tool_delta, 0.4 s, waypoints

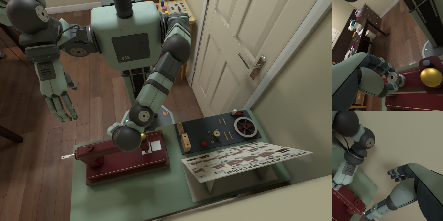R -249 371 261, 0 100 0, 24 0 -97, 81, tips 13 -10 103, 18 89 104, 3 90 105, -11 90 102. L -162 598 254, 0 100 1, 72 1 -70, 17, tips 11 -23 104, 21 -54 105, 5 -53 105, -8 -36 47. Base. Camera 849, 0 85 53, 100 0 0

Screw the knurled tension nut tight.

R500500500500500500500 L501500500500500499503t500501500i500499500m500499500r500499499 B500500500
